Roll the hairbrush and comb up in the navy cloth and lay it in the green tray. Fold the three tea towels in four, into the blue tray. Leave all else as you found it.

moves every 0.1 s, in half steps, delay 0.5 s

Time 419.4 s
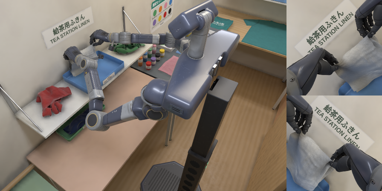C546 R423695551441575528427435519000t516539625i522554625m503552626r488547622l472549609e548686552 L398696515452575545545565439000t516458625i524444626m504445626r487452622l472451609e450704404

R527520483490500487500 L527518483492500488500
R527518483490500487500 L527520483493500486500
R527518483492500488500 L525520482491500485500
R525520482491500485500 L525520482491500485500
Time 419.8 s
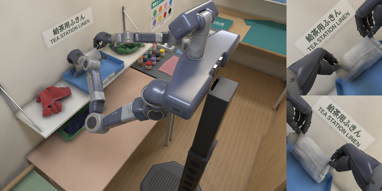C546 R429699547448582523421443523000t516539625i522554625m503552626r488547622l472549609e551684554 L404699510459582540550557435000t516458625i524444626m504445626r487452622l472451609e449703401

R524522484491500485500e501488503 L524520484490500487500
R522522483491500485500e501488503 L522522483490500487500
R524522484491500485500e499490502 L522522483491500485500
R523522486489500485500 L522522483489500485500
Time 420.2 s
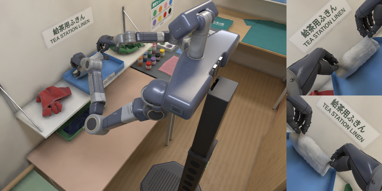C546 R434704543456588518416453527000t516539625i522554625m503552626r488547622l472549609e553683554 L409704507468588534556547431000t516458625i524445626m504445626r487452622l472451609e449704399

R523522486489500485500 L522522483489500485500
R521522485491500485500 L523522486489500485500
R521522485491500485500 L524522484489500485500
R522522483489500485500 L522522483489500485500
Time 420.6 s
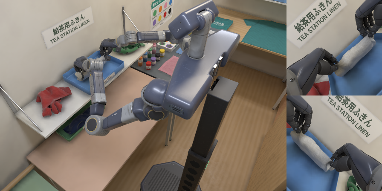C546 R440709540466594511411465530000t516539625i522554625m503552626r488547622l472549609e554681555 L415709503478593528560536429000t516458625i524445626m504445626r487452622l472451609e450704398

R522522483489500485500 L521522485490500483500e496494500
R521522485489500485500 L521522487490500483500
R518522488489500485500e494494500 L519522486489500485500
R515520491491500485500 L515520489491500485500
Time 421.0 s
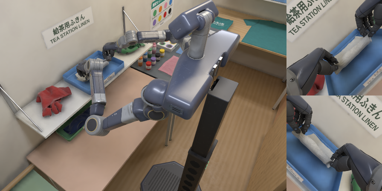C546 R445715536479598502408479532000t516539625i522554625m503552626r488547622l472549609e554681555 L420715499490598519564521426000t516458625i524445626m504445626r487452622l472451609e449705399

R512518492493500486500 L512518492492500488500
R509514495493500491500 L509514495493500491500
R506510496494498493500 L506510496496500494500
L503502497499500497500
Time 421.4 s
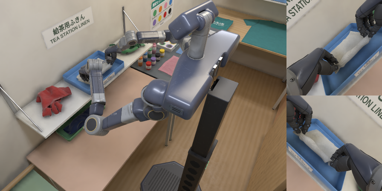C546 R449720533489599495406491534000t516539625i522554625m503552626r488547622l472549609e553680555 L424720497501599512565509425000t516458625i524445626m504445626r487452622l472451609e449704399

hold
L501498498
hold
Rt502529487m501490495 Lt503472486
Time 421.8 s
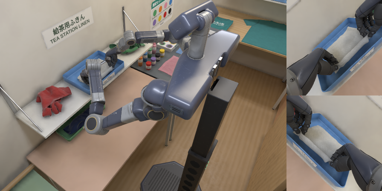C546 R451724532497599489406501533000t516539625i522554625m503552626r488547622l472549609e552681555 L426724495508599507566500425000t515458625i524445626m504445626r487452622l472451609e449704400

Rt501519492i499493496m501497497r499506501l499505501 Lt502482492i497510496m500504497r500494500l499494501
Rt500499498i499507499m501510499r499513501l498515501 L501496498t500503498i497496498m500493498r500487500l498485501
R500496500t499485500i499516500m501513499r499522500l500521500 Lt500518500i499484500m500489499r499479500l499481500
R500494500t499481501i499516501m500516500r500517499 L501496498t500521500i498484499m500486499r500485500l501483499
R501494498m500511500r501510499 L500494500t500517501m500489501r501491499
Rt500494500i500503500r501505500l501505499 Lt500507500i499497499m500495500r501495500l501494500
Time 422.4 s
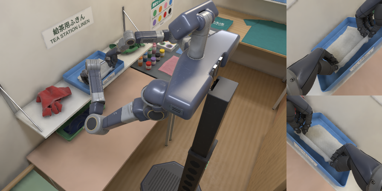C546 R451723532497599489406501533000t516539625i522554625m503553626r488547622l472549609e552681555 L426724495509599507566500425000t515458625i524445626m504445626r487452622l472451609e449704400

Lt500501500
Li500501500
hold
hold
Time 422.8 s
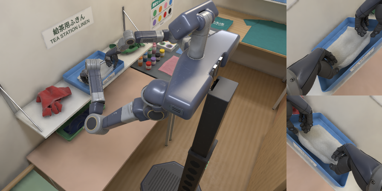C546 R451723532497599489406501533029t515525625i521570626m504568625r487569622l472570610e552680555 L426723495509599507566500425029t515475624i521430625m504432625r487432622l472430609e449704400

R506484496502502501500 L506486496
R511470494503502503500 L510470491501502503500
R518456494506500507500 L514456486504500506500
R523446492507502509500e518478508 L516446483504498510500
R527442492510504513500e524472510 L517442479507496514500
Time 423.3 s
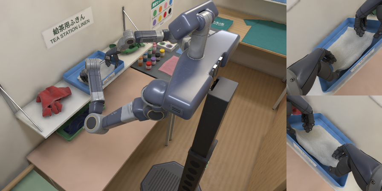C546 R451723532497599489406501533034t515522624i521571625m504572625r488572622l472574609e552680555 L426723496509599507566500425034t515478624i521429625m504429625r488429622l472426610e449703400

R531444493513506516500 L517442475512494518500
R533446498514506519500 L514446471511494520500e497494477
R532448500514506519500 L512448470511494520500e497490477
R532454502513506516500 L510456472509494519500
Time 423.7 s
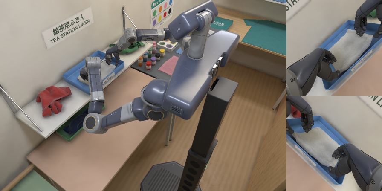C546 R453714532492599493406495534034t515522624i521571625m504572625r488572622l472574609e555677556 L428714493504599509566504425034t515478624i521429625m504429625r488429622l472426610e448701399

R529462503512506513500 L507462473508494516500
R523472503509504510500 L505470478506496511500
R514482502506502507500 L504480484506498507500
R508490501503502503500
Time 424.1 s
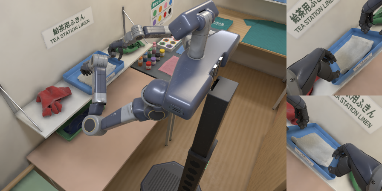C546 R460702532479598504410479537034t515522624i521571625m504572625r488572622l472574609e562673558 L430702488489598518567521429034t515478624i521429625m504429625r488429622l472426610e447700394

L502498496
hold
L502498496499500502500
L503498497
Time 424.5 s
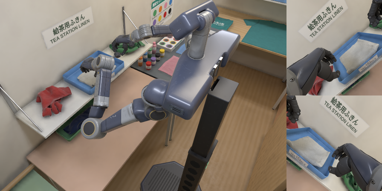C546 R464696533471595511413469538034t515522624i521571625m504572625r488572622l472574609e567672559 L430696484480595522567530432034t515478624i521429625m504429625r488429622l472426610e447700391

L503500499500500500500
L503500499
B500506500
B499515500
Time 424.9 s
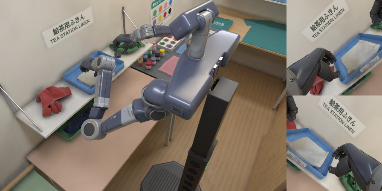C546 R464695533471595512413468539034t515522624i521571625m504572625r488572622l472574609e568672559 L430695483479595523567531433034t515478624i521429625m504429625r488429622l472426610e447700390

R499498493 B498526500
B498536500
B498546500
B498552499
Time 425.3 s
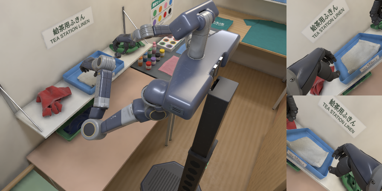C546 R464695533471595512413468539034t515522624i521571625m504572625r488572622l472574609e567672558 L430695483479595523567531433034t515478624i521429625m504429625r488429622l472426610e447700390

B497556499
B497559500
B497560500
B497558499
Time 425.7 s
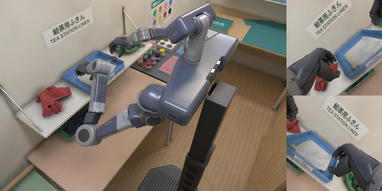C546 R457695520470595512413468539034t515522624i521571625m504572625r488572622l472574609e559672545 L423695470478595523567531433034t515478624i521429625m504429625r488429622l472426610e439700376

B497555499
B497550500
B498543500
B498534500
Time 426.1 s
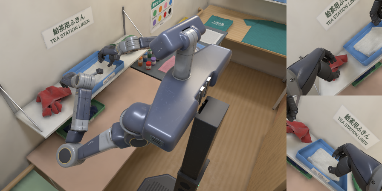C546 R441695495471595512413468539034t515522624i521571625m504572625r488572622l472574609e546672523 L407695445479595523567531433034t515478624i521429625m504429625r488429622l472426610e426700355

B499525500
B499514500
hold
hold
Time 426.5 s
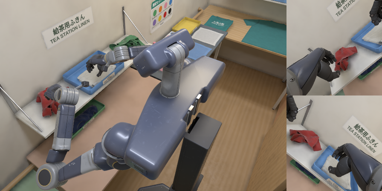C546 R431695477471595513413468539034t515522624i521571625m504572625r488572622l472574609e535672504 L397695428479595523567531433034t515478624i521429625m504429625r488429622l472426610e414700336

hold
hold
hold
hold
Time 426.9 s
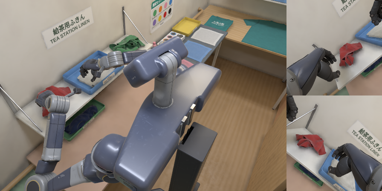C546 R427695471471595513413468539034t515522624i521571625m504572625r488572622l472574609e532672497 L393695422479595523567531433034t515478624i521429625m504429625r488429622l472426610e410700330

hold
hold
hold
hold
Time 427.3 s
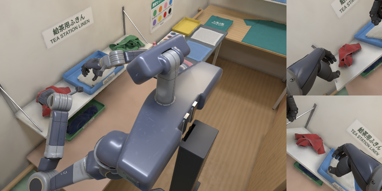C546 R428695473471595512414468539034t515522624i521571625m504572625r488572622l472574609e532672498 L394695424479595523567531432034t515478624i521429625m504429625r488429622l472426610e411700330

R490500502498500499500t500499500i500501500m500501500r500501500l500501500
R473500502497498497500
R455500503498496495500
R443504507497496492500
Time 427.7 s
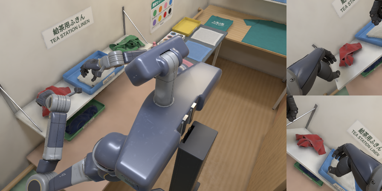C546 R428695472471595512414468539034t515522624i521571625m504572625r488572622l472574609e531672497 L394695423479595523567531433034t515478624i521429625m504429625r488429622l472426610e411700330

R440508510497496492500e449490492
R444510509497496492500e449490488
R446512510495496491500e449496488
R445516512495494491500e449500483
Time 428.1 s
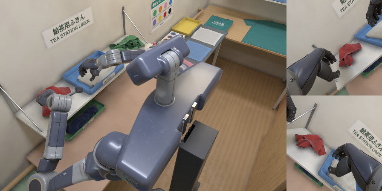C546 R423695473473596510412471538036t515522624i521572625m504573625r487573622l472575609e526671497 L394695423479595523567531433034t515478624i521429625m504429625r488429622l472426610e411700330

R447520513495494491500e451508482
R447520513495496491500e452504480
R449530514495496491500e451508478
R450526516498496490500
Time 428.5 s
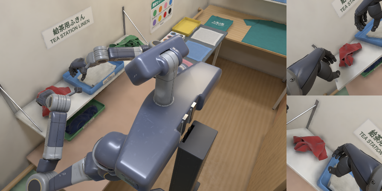C546 R409698476480598506409479536036t515521624i521572625m504573625r487573622l472575609e515669495 L394695423479595523567531433034t515478624i521429625m504429625r488429622l472426610e411700330

R456532518498496490500
R459536516499496491500
R463542515502496490500
R471546514502498490500
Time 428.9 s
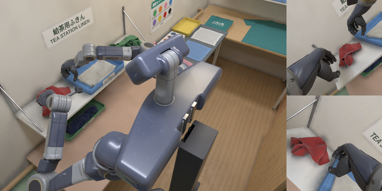C546 R397703479487599501407487533036t515521624i521572625m504573625r487573622l472575609e504670490 L394695423479595523567531433034t515478624i521429625m504429625r488429622l472426610e411700329

R479552509500498494500
R486554503500498496500
R494550500
R498544499
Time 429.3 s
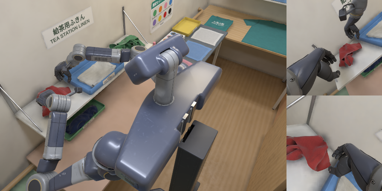C546 R388712483496600500405496530036t515521624i521572625m504573625r487573622l472575609e493672484 L394695423479595523567531433034t515478624i521429625m504429625r488429622l472426610e411700329

R503534499e493512495
R503522499
R503508499
hold
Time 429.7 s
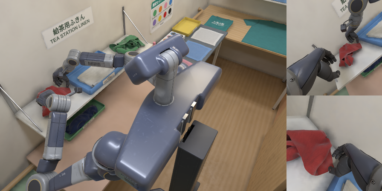C546 R383724484500600500404500529036t515521624i521572625m504573625r487573622l472575609e488677479 L394695423479595523567531433034t515478624i521429625m504429625r488429622l472426610e411700329

hold
hold
R504500500
hold
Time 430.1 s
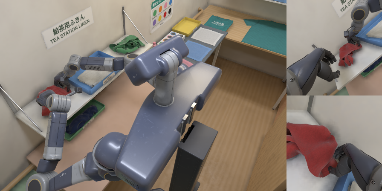C546 R383729484500600500404500529036t515521624i521572625m504573625r487573622l472575609e488679479 L394695423479595523567531433034t515478624i521429625m504429625r488429622l472426610e411700330

R504500500
hold
Ri500501500
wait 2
R509502499
R513502501
hold
R506502500t499499500
Ri500499500
hold
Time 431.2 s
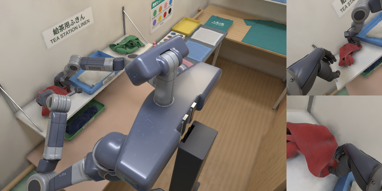C546 R384730484500600500404500529036t515522624i521573625m504573625r487573622l472575609e488679479 L394695423479595523567531433034t515478624i521429625m504429625r488429622l472426610e411700330

hold
R504504500
hold
Ri501499500
Rt499498501
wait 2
R504506500
Ri499500500
hold
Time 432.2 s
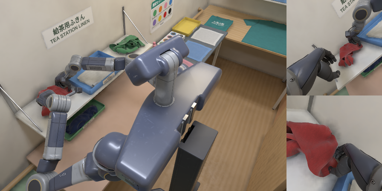C546 R385729484500600500404500529035t515522625i522572625m504573625r487573622l472575609e489679480 L394695423479595523567531433034t515478624i521429625m504429625r488429622l472426610e411700330

Rt500497500
Ri500500501
hold
Rt500503500i500496500m500496500r500495500l500495500
Rt500505500i500493500m500495500r500494500l500494500
Rm500495500r500494500l500494500
Rt500505500i500493500m500495500r500494500l500495500
R503504499t500505500i500493499m500495500r500494500l500495500
Rt500505500i500493499m500495500r500494499l500495500
Rt500505500i500494500m500495500r500494499l500495500
Rt500505500i500495500m500495500r500494500l500495500
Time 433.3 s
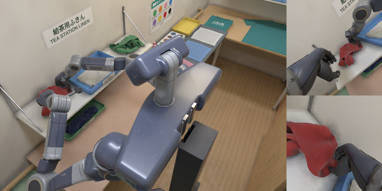C546 R385729485499600500404500529029t515524624i521567626m504569625r488568622l472570609e489679480 L394695423479595523567531433034t515478624i521429625m504429625r488429622l472426610e411700330

Rt500506500i500495500m500495500l501495500
Rt500506500i500494500m500495500r500495500l501495500
Rt500506500i500494500m500495500r500494500l500495500
Rt500507500i500493499m500495500r500494500l500496500
